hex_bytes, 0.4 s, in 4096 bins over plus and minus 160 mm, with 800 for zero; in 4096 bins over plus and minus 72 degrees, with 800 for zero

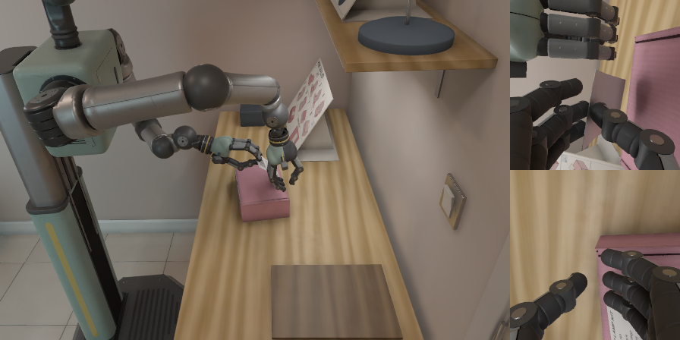R 68 765 1039, 14 99 0, -98 14 -13, 14, tips 0 -17 145, 23 15 147, 0 15 146, -23 15 146. L -27 729 1109, 94 33 -10, -34 94 -5, 0, tips 0 4 143, 23 -21 146, 0 -11 148, -23 -13 147. Base. Camera 903, -2 57 82, 100 4 0

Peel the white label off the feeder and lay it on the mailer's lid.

804801800800800800E338008008008008008008008008008008008007D67EE82D8118917AAFE080086180D800800800800800800800800800800800800
